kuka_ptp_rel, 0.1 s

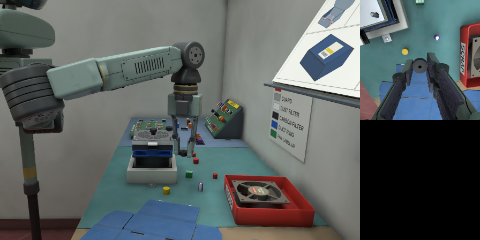R joints 76 106 -73 105 -70 102 -42, 655 -158 134, 1 -1 -100, 97 -25 1, 23. Torso joints 566. Base. Camera 592 -880 366, 7 98 -21, 100 -6 3

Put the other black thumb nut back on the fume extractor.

PTP_REL {A1 0.82, A2 1.24, A3 1.64, A4 1.53, A5 1.83, A6 0.43, A7 -9.47}
GRIP(14.3)
SET_torso({t1 -2.2})
